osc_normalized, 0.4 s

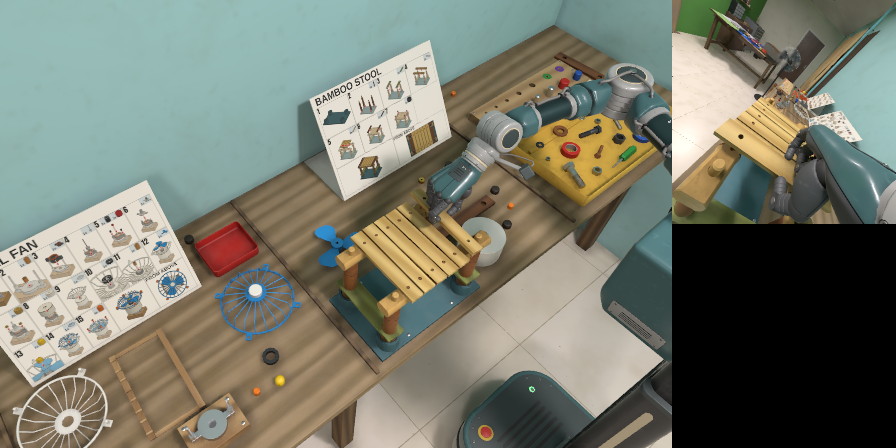R 448 155 230, 1 25 -97, -1 97 25, 14, tips 18 26 107, 17 67 108, 6 43 67, -9 40 59, -20 38 54. Base. Camera 17 800 1181, 47 -38 -80, -62 -78 0

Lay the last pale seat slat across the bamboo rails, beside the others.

[-0.003, 0.000, -0.013, 0.006, 0.006, 0.007, 1.00, 0.000, 0.000, 0.000, 0.000, 0.000, 0.000, 0.000, 0.000, 0.000, 0.000, 0.000, 0.000, 0.000, 0.000, 0.000, 0.000, 0.000, 0.000]
